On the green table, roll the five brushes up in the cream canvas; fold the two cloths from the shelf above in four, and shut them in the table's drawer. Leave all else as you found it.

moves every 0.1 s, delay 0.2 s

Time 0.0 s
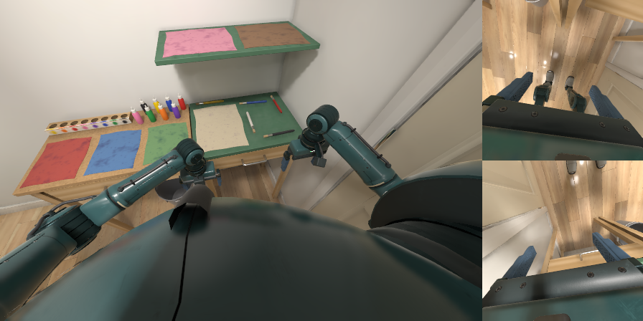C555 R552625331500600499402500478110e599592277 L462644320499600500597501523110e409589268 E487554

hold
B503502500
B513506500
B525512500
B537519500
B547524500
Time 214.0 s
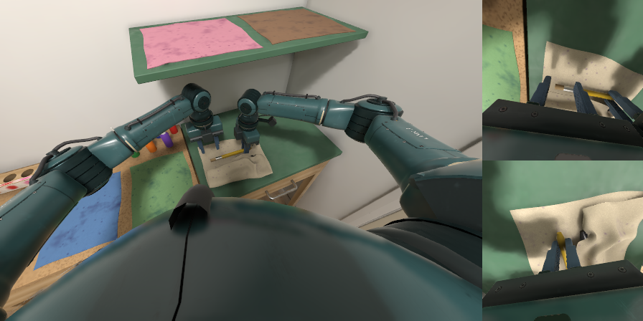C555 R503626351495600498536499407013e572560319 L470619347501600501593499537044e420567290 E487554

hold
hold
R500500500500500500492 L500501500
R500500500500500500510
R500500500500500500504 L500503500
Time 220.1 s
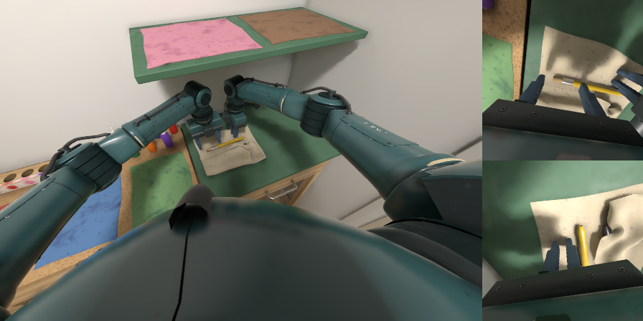C555 R492627374496600498545500410014e545558322 L469619352498600505588499548073e423568291 E487554

L526498483501498501511
L528501490
L528502497
L522502501e517496506
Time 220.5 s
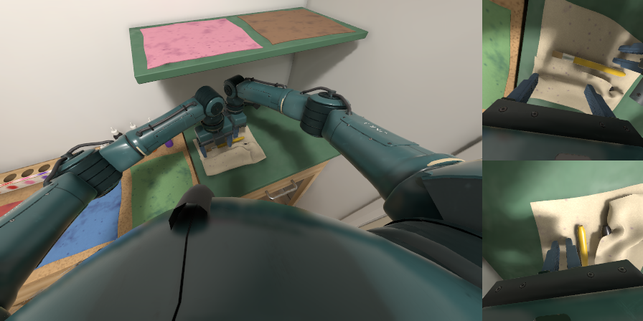C555 R492627374496600498545500410014e545558322 L478617344496600508586499550093e424570290 E487554

L515501502
L507501502
L502501501500500500503
hold
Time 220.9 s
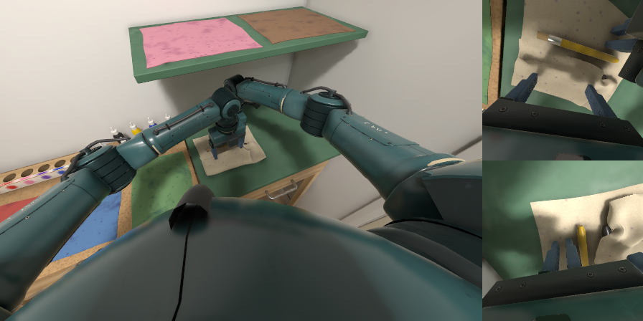C555 R491627374496600498545500410014e545558322 L488618344495600508586500551093e432568293 E487554

hold
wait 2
L500501501
L500502501
L500503501
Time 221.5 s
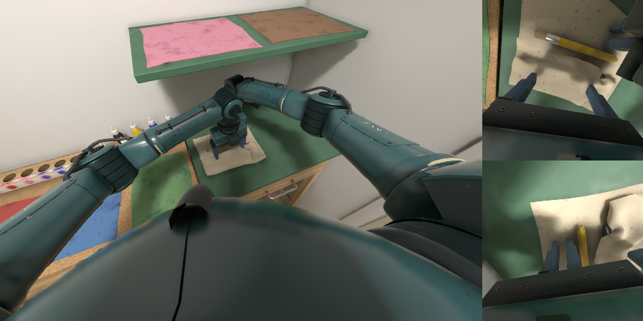C555 R491627374496600498545500410014e545558322 L488618344495600508586500551096e432568293 E487554

L500505500
L500506500
L500506500
L500506501
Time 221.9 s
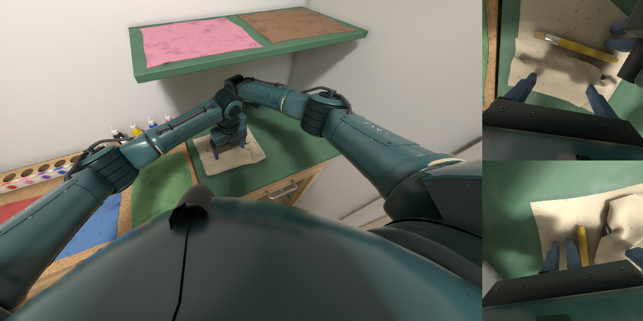C555 R491627374496600498545500410014e545558322 L488619344495600508586500551096e432569292 E487554

L500506501
L500504500500500500497
L500503500
L500503500
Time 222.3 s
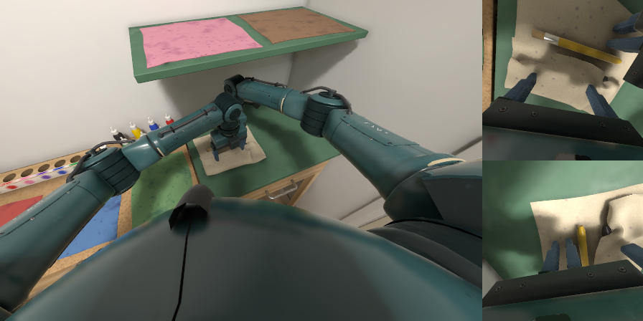C555 R491627374496600498545500410014e545558322 L488622344495600508586500551095e433570292 E487554

L500503500
L500503500
hold
L500503500500500500503
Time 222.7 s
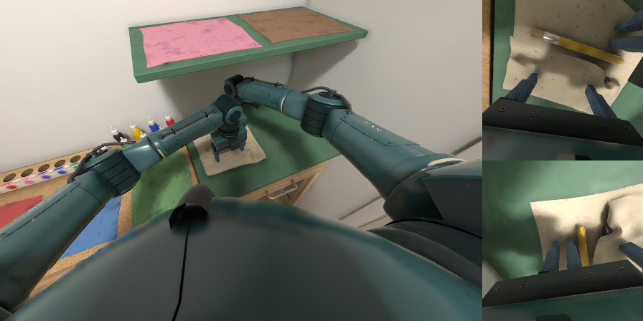C555 R491627374496600498545500410014e545558322 L488623344495600508586500551093e433570292 E487554

L500503500
R500500500 L500500500
hold
L500500501500500499497
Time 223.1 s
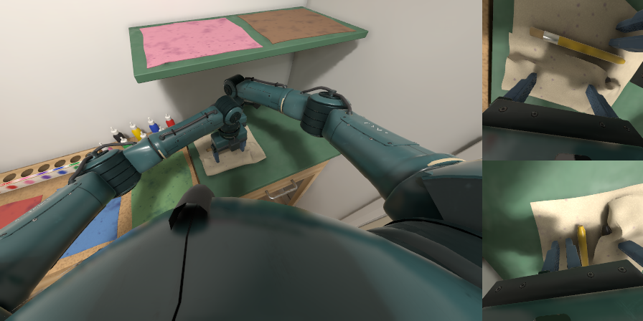C555 R491627374496600498545500410014e545558322 L488623344495600508586500551096e433571292 E487554

hold
L500501500500500500500
hold
hold
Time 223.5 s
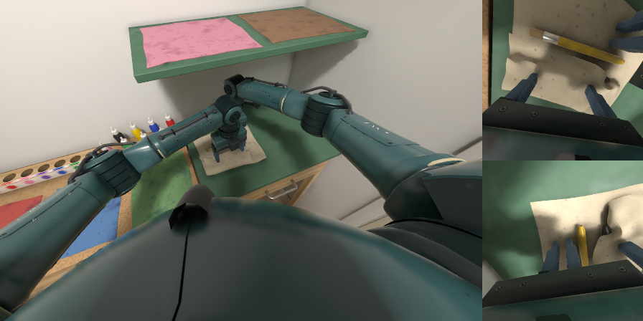C555 R492627374496600498545500410014e546558322 L488623344496600508586499551093e433571291 E487554

hold
R500501500
hold
R500502500
L500501500500500500503
hold
L501501498
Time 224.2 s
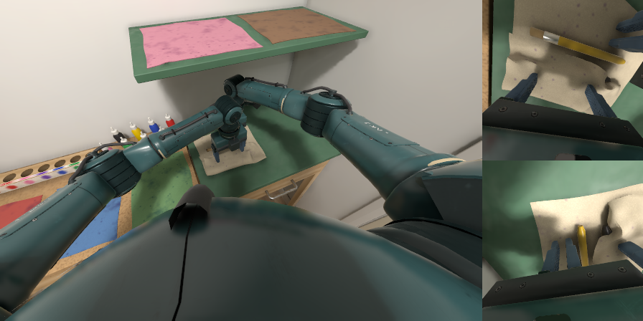C555 R492627374495600498544500410014e546558322 L488623344495600508586500551096e433571292 E487554

R500501500 L502501496500500499497
L503501494
L503501493500500500500
L503502492
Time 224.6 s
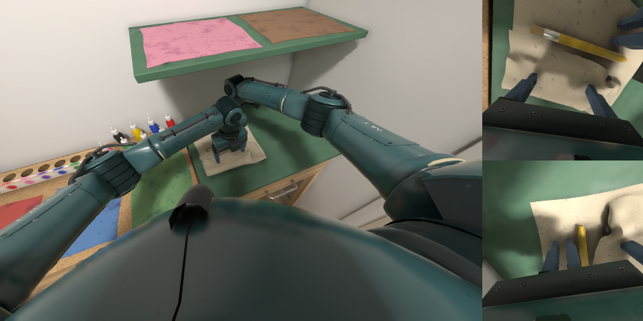C555 R492627374496600498545500410014e546558322 L488623342496600508586499551093e432571291 E487554

L503502492
L503502492
L503501492
L503501492
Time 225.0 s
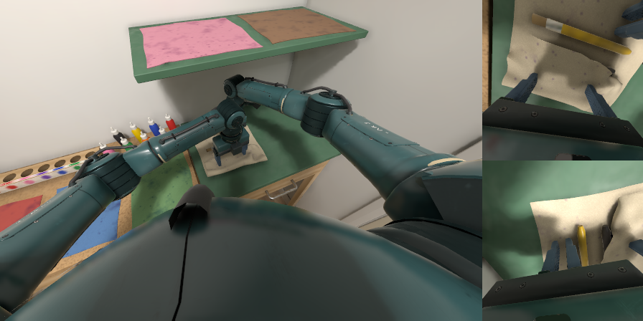C555 R491627374496600498545500410014e546558322 L490623339495600508586500550093e432572291 E487554

L503502492
L503502492
L503501492
L503502492
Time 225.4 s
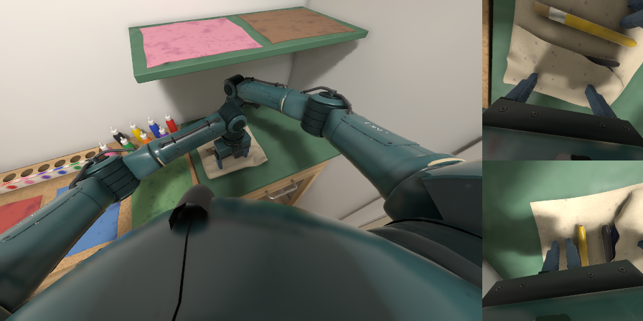C555 R492627374496600498545500410014e546558322 L491623336496600508586499551093e431574290 E487554

L503502492
L503502492
L503501494
L502501496
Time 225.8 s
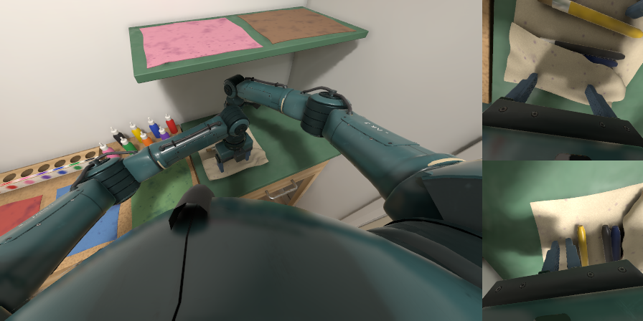C555 R492627374496600498545500410014e546558322 L492623332495600508586500551093e431575289 E487554

hold
hold
hold
L501501500
